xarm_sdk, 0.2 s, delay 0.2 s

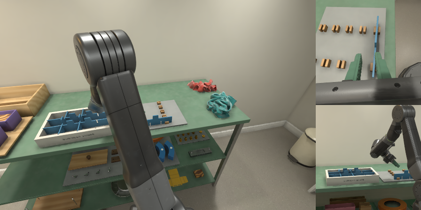R 537 122 119, 30 -66 -69, -91 -42 0, 24. Base. Camera -81 6 595, 82 4 -58, 5 -100 0
arm.set_servo_cartesian([537.5, 122.3, 118.9, -179.9, -46.6, -65.3])
arm.set_gripper_position(187)
base.move(0.0, 0.0, 0.0)

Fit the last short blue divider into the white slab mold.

arm.set_servo_cartesian([535.9, 89.8, 113.5, -180.3, -46.7, -74.5])
base.move(-0.1, -0.1, 0.0)
